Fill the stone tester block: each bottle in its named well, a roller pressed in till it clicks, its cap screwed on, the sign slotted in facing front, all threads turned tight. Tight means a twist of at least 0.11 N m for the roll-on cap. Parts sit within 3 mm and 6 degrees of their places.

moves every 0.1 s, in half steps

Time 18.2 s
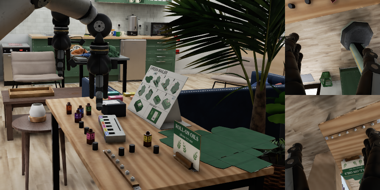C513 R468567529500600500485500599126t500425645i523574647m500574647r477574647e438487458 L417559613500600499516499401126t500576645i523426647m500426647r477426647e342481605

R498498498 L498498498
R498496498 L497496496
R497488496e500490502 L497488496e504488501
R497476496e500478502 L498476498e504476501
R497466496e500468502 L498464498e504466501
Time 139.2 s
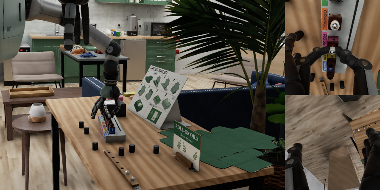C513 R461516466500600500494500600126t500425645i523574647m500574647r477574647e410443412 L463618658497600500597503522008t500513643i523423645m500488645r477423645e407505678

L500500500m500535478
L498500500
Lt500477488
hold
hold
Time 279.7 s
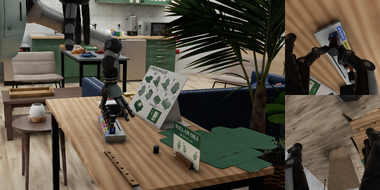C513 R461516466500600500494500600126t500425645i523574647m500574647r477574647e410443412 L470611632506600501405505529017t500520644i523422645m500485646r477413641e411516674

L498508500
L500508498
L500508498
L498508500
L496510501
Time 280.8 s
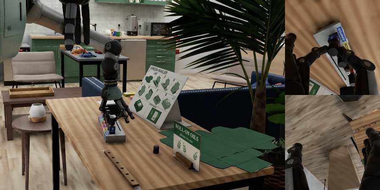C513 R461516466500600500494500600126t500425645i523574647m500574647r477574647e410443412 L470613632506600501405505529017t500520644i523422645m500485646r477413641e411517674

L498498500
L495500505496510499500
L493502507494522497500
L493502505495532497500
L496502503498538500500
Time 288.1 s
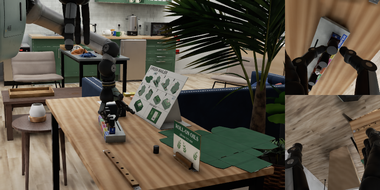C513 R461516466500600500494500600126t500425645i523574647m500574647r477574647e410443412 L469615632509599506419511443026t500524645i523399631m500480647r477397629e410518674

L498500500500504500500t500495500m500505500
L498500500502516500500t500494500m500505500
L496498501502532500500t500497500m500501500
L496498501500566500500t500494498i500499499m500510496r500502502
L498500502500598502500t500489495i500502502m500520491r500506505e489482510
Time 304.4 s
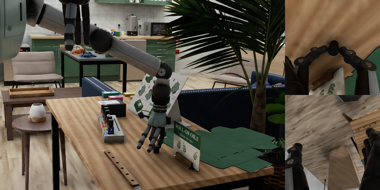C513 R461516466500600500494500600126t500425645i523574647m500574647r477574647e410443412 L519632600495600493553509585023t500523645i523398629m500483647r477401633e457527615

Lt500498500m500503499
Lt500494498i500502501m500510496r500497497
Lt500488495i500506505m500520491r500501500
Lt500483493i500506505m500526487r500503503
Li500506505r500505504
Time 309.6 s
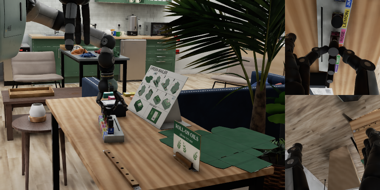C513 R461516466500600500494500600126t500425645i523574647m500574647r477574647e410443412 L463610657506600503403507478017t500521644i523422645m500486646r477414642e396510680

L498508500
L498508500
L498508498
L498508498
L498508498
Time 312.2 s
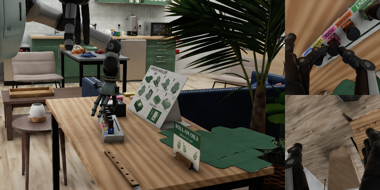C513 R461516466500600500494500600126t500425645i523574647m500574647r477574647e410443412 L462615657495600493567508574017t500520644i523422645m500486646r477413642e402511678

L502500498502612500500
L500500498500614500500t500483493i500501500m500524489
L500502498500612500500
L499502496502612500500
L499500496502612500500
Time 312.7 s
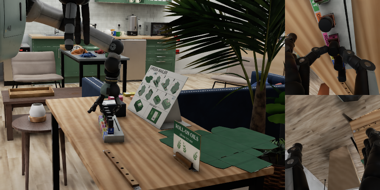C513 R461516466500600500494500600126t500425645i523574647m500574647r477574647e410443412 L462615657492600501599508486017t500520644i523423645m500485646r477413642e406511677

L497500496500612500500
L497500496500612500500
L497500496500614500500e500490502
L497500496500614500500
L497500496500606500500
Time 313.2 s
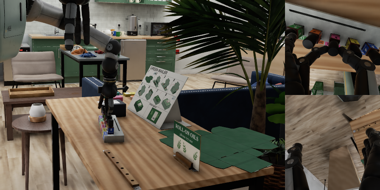C513 R461516466500600500494500600126t500425645i523574647m500574647r477574647e410443412 L463615657498600508525508404017t500520644i523423645m500485646r477413642e405509678

L495500497500582500500
L496500499500548500500
L498500498500524500500
hold
hold
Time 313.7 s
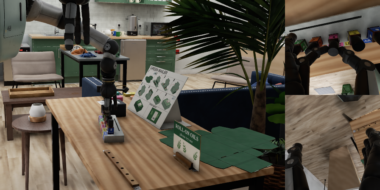C513 R461516466500600500494500600126t500425645i523574647m500574647r477574647e410443412 L462615657500600508493508401017t500520644i523423645m500485646r477413642e404508678

Lt500488495m500519492
Lt500496499m500507498r500499500
L498500498500500500500t500501500m500500501
Lm500499500
Lt500501500
Lt500501500m500500499r500502501
L498498498504484497500t500503500i500498499m500498499r500501501
L497496496506462497500t500505500m500497499
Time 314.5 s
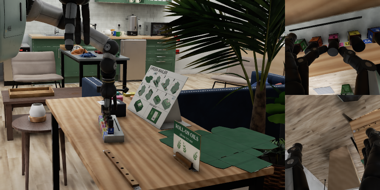C513 R461516466500600500494500600126t500425645i523574647m500574647r477574647e410443412 L462615657500600509497509400023t500522644i523422645m500482647r477414642e404508678

L499496496504428499500t500504500m500497500
L502498498502400500500t500501500r500499499
L502498500500388500500t500499500
L500498500500386500500t500498500i500498499r500497498e513504494
L498498500500384500500i500489494m500498500r500491494
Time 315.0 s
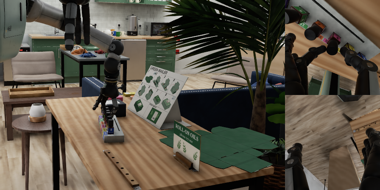C513 R461516466500600500494500600126t500425645i523574647m500574647r477574647e410443412 L463615657492599507576511436028t500525644i523421644m500479647r477416643e408511676

L498498502500384500500i500483490r500485489
L498498502500384500500i500484490m500498500r500488491
L498498502502386500500t500501500i500487491r500493495
L496498503502386500500i500492494
L498498502500384498500i500495496r500496497
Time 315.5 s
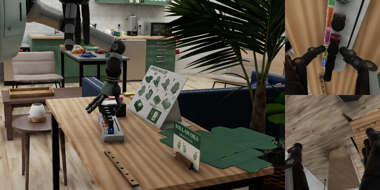C513 R461516466500600500494500600126t500425645i523574647m500574647r477574647e410443412 L463615657489599496591511539029t500524644i523400632m500477647r477404635e406512677

L498498500500384498500r500495496e479490509
L496498501500384498500r500495496
L496496501500386498500i500499499r500496496
L496498501500386500500
L498498498500384500500
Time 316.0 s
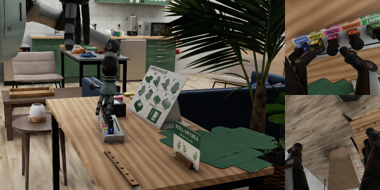C513 R461516466500600500494500600126t500425645i523574647m500574647r477574647e410443412 L462615657499599490506510599030t500525644i523398629m500477647r477399630e399510679

L496498499500386498500
L495498497500386498500
L496498499500384498500
L498498498498386498500
L498498498498386498500
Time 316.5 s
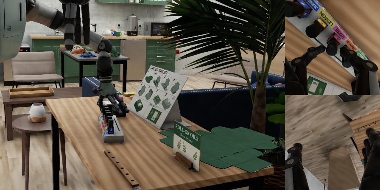C513 R461516466500600500494500600126t500425645i523574647m500574647r477574647e410443412 L462615657509599494415511551030t500525644i523398629m500477647r477398629e393509681

L497498496500384500500
L497498496500384500500
L497498494500386500500e516506496
L499498496500388498500
L499498496500404498500
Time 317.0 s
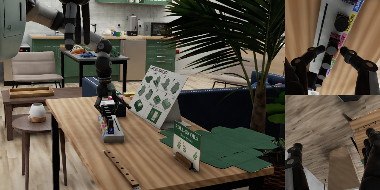C513 R461516466500600500494500600126t500425645i523574647m500574647r477574647e410443412 L462615657509599505415511448030t500525644i523398629m500477647r477398629e394510680

L497500496500422500500
L500498500500456500500
hold
L498498498
L498498498500500500500
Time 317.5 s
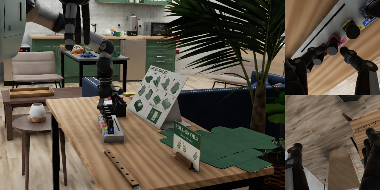C513 R461516466500600500494500600126t500425645i523574647m500574647r477574647e410443412 L462615657507599508439511421030t500525644i523398629m500477647r477398629e396512679

L498498498
L498498498
Lt500499501m500502500
Lt500496501m500505500
hold
L498498498500502500500t500495500m500505500
L498498498502504500500t500494500m500505500
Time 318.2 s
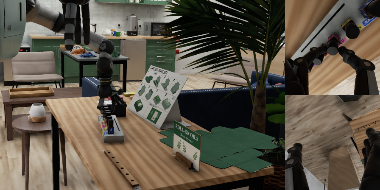C513 R461516466500600500494500600126t500425645i523574647m500574647r477574647e410443412 L462615657507599508439511422022t500521645i523398629m500482647r477398629e396512679

L500498500502516500500t500494500m500501500
L500498500500534500500t500494498i500502501m500509497r500501501
L498498500500566500500t500489495i500506505m500520491r500504504
L496498501502596500500t500484492i500506505m500528486r500506505
L496498501502610500500i500506505m500526488r500506505
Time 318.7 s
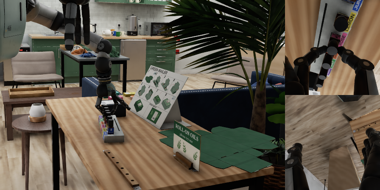C513 R461516466500600500494500600126t500425645i523574647m500574647r477574647e410443412 L462615657511599504406511469018t500519645i523403633m500483646r477402633e394510680

L498498500500612500500t500483493i500506505m500526488r500506505
L498498502500612500500i500507505r500506505
L498498502500614502500i500507504r500507505
L500498500500614502500i500507504
L500498500500612500500i500507504
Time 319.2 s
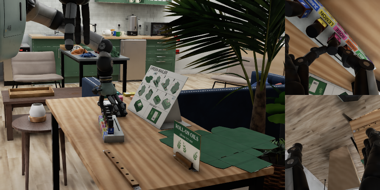C513 R461516466500600500494500600126t500425645i523574647m500574647r477574647e410443412 L462615657509599493421511560018t500518644i523412640m500483646r477410639e393509681

L498498500500614500500i500507504r500504503e520498497
L500498500500612500500i500507504r500505503
L502498500500614500500i500506503r500503502
L499500496500612500500r500500499
L500500498502612500500i500503501r500501500
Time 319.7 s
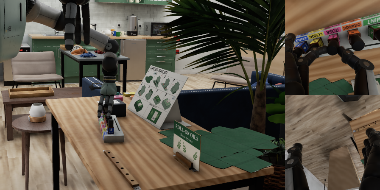C513 R461516466500600500494500600126t500425645i523574647m500574647r477574647e410443412 L462615657497599489526512596018t500518644i523421645m500483646r477414642e399510679

L500498498502614500500
L499498496502612502500r500505502
L499498496500612502500
L499498496500612500500t500484494r500505502
L497498496500612500500r500504502
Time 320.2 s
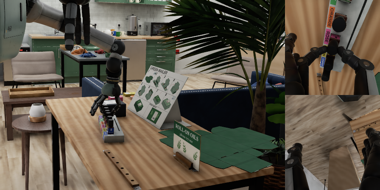C513 R461516466500600500494500600126t500425645i523574647m500574647r477574647e410443412 L463615657490599496594511533018t500518644i523423645m500483646r477420644e406512677

L497498496500614500500e519494493
L497498496500612500500
L497498496502612500500
L497500496502612500500
L498498498500614500500
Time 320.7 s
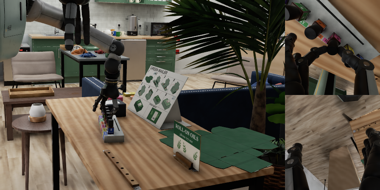C513 R461516466500600500494500600126t500425645i523574647m500574647r477574647e410443412 L463616657493599508566511426018t500518645i523423645m500483646r477422645e408511676

L496498499500612500500
L496498499500612500500
L496498499500606500500
L498498498500566500500
L498498498500522500500
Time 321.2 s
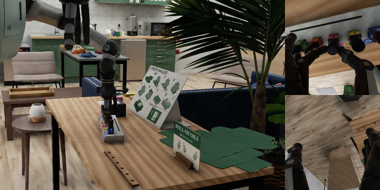C513 R461516466500600500494500600126t500425645i523574647m500574647r477574647e410443412 L462616657501599511490511401018t500519645i523423645m500483646r477422645e404509678

Lt500486495m500522491
Lt500491497i500501500m500515495r500501500
Lt500493498m500512496
hold
Lt500494498i500499500m500510497r500499500
Lt500498499m500503499
L498498500500502500500t500500499i500500501m500499500r500500501
Lt500501500i500501500r500501500
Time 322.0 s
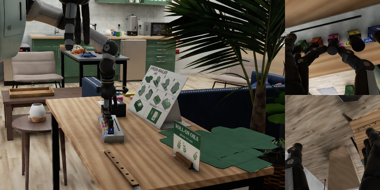C513 R461516466500600500494500600126t500425645i523574647m500574647r477574647e410443412 L462616657501599511490511401020t500520645i523422645m500482647r477422645e404509678

hold
Lt500501500m500500499
Lt500503500i500498499m500497500r500498499
L498498498500484500500t500505500m500496500
L498498500500462498500t500503500
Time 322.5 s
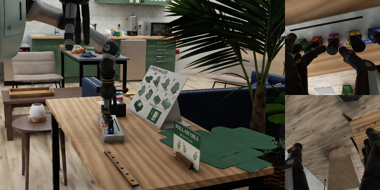C513 R461516466500600500494500600126t500425645i523574647m500574647r477574647e410443412 L462616657500599511498511401028t500524645i523422645m500478647r477422645e404509678

L500498500500430498500i500490495r500490495e519502493
L500498498500400500500i500483491r500486492
L502498500500388500500i500486492r500486492
L498500500500386500500i500487492r500487492
L500498500500384500500i500490492r500490493
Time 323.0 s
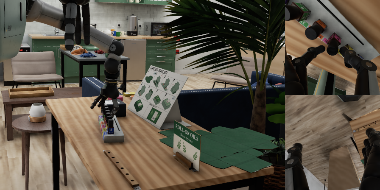C513 R461516466500600500494500600126t500425645i523574647m500574647r477574647e410443412 L463616657491599506581511442030t500524645i523404635m500477647r477404635e408511676

L498498502500386500500i500492494r500492493
L498498502500386500500i500495496
L498498502500386500500r500498498
L496498501502386500500
L496498501502386500500e485494506
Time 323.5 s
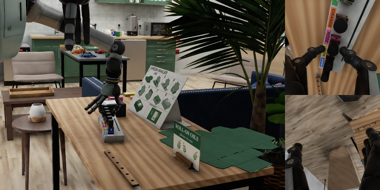C513 R461516466500600500494500600126t500425645i523574647m500574647r477574647e410443412 L462616657490599496588511546030t500524645i523397629m500477647r477404635e406512677

L498498500500386498500
L498498502500388498500
L496498501500406500500
L498498498500430500500
L498498500500464498500
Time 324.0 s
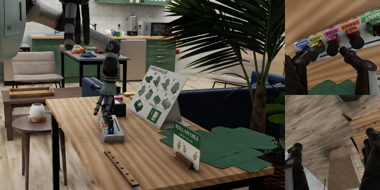C513 R461516466500600500494500600126t500425645i523574647m500574647r477574647e410443412 L462616657497599490524511597030t500524645i523397629m500477647r477404635e401511679

L498498500500488498500
L498498498
hold
L498498498500502500500t500498500m500502500r500493494
Lt500495500m500505500
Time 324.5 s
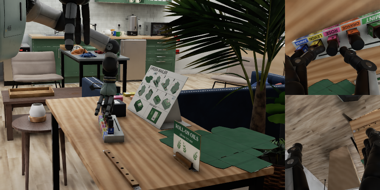C513 R461516466500600500494500600126t500425645i523574647m500574647r477574647e410443412 L462616657497599489522511597028t500524645i523397629m500478647r477402633e400511679

L500498498500502500500t500495500m500505500r500494495
Lt500495500m500505500
L498498498500504500500t500495500m500505500
L498498498500516500500t500496499m500507498
L500498498500532500500t500488495i500503502m500520491r500502502
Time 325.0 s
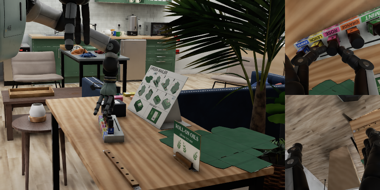C513 R461516466500600500494500600126t500425645i523574647m500574647r477574647e410443412 L462616657496599490531511595020t500519645i523398629m500482647r477398629e400511679

L500498498500566500500t500480490i500506505m500531483r500506505
L500498498500598500500t500478489i500506505m500533482r500508507
L499498496500610500500t500478489i500506505m500533482r500507506
L499498494500610500500t500478490i500506505r500506505
L499498496500612500500i500507505r500506504e525496493
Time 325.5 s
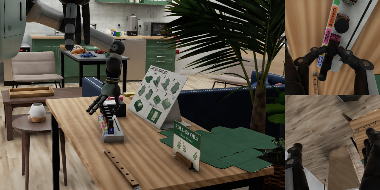C513 R461516466500600500494500600126t500425645i523574647m500574647r477574647e410443412 L463616657490599495590511542017t500517644i523405636m500483646r477406636e406512677

L497498496502608500500i500507504r500505503
L497498496502578500500
L497498496500548500500i500505503r500505503
L498498498500534500500i500507504r500506504
L498498500500530500500
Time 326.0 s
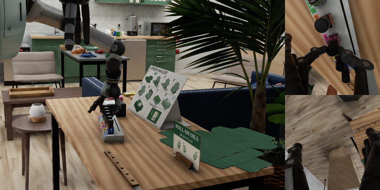C513 R461516466500600500494500600126t500425645i523574647m500574647r477574647e410443412 L463616657490599503596511473017t500517644i523416643m500483646r477415642e408511676

L498498498500530500500
L498498498500530500500i500503501r500501500
L498498498500532500500r500499499
L498498498500532500500
L496498499500532500500i500502501r500502501
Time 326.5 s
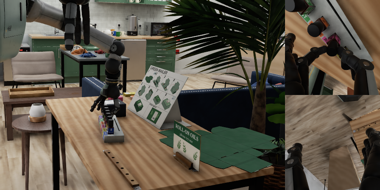C513 R461516466500600500494500600126t500425645i523574647m500574647r477574647e410443412 L463616657491599506584511446017t500517644i523421644m500483646r477416642e408511676

L496498499500530500500
L496498499500522500500
L496498499500514500500
L498498498500512500500
L498498498500512500500
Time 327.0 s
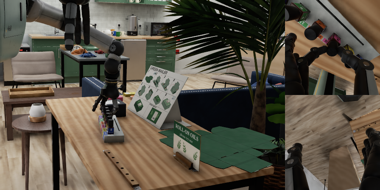C513 R461516466500600500494500600126t500425645i523574647m500574647r477574647e410443412 L463616657492599507574510434017t500517644i523422645m500483646r477418644e408511676

L498498498500498500500
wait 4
Lt500485494m500525489
Lt500495499m500508498
Lt500501500m500500501
L498498498500502500500m500499500
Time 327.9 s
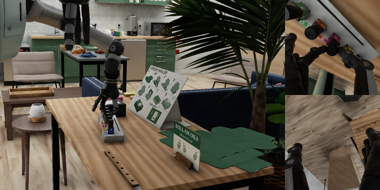C513 R461516466500600500494500600126t500425645i523574647m500574647r477574647e410443412 L463616657492599507575510434020t500519645i523422645m500481647r477418644e408511676

Lt500501499
Lm500500499
L498494500t500503499m500498499
L498486500500498500500t500508500i500491495m500493499r500492495
L498468498500498498500t500509501i500486492m500492500r500487492
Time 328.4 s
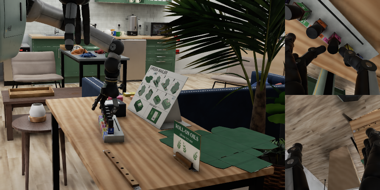C513 R461516466500600500494500600126t500425645i523574647m500574647r477574647e410443412 L463615657492599507575510434026t500522644i523421645m500479646r477417643e408510677

L500454498497500496500t500507501i500483490r500487491
L500446500495500493500t500503501i500487491m500497501r500488491
L498444500492500489500i500489492r500491493
L496458501493500491500i500492494r500493494
L498474500493500493500
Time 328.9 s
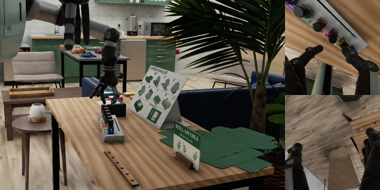C513 R461516466500600500494500600126t500425645i523574647m500574647r477574647e410443412 L462602657499600501575501434038t500528645i523399630m500472647r477399631e399505680

Li500498498r500498498
L500496498
Li500499499
Li500497497
B501501500
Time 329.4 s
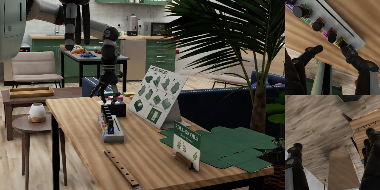C513 R461516466500600500494500600126t500425645i523574647m500574647r477574647e410443412 L463601657500600500575500434038t500528645i523400631m500472647r477398629e398504680

B507505500
B518513500
B531522500
B540528501
B543531501
